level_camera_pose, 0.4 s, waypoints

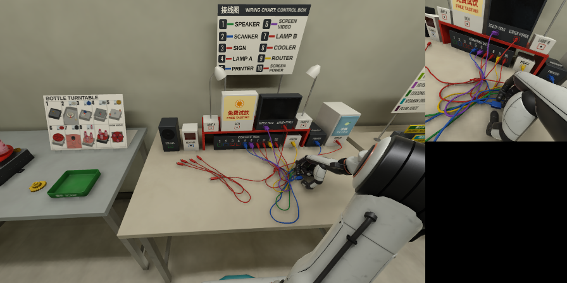R 415 622 520, -36 93 -3, -9 -1 100, 15, tips 24 41 155, 24 93 156, 9 62 105, -14 58 92, -31 56 84. Base. Head -3 37. Camera 622, 0 60 80, 100 0 0
R604656380464593497491499600015t500500500i500500500m500500500r500500500l500500500 B500500500 E500500

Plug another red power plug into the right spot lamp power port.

R604654380464593497491500600016t500500501i500501501r500499502
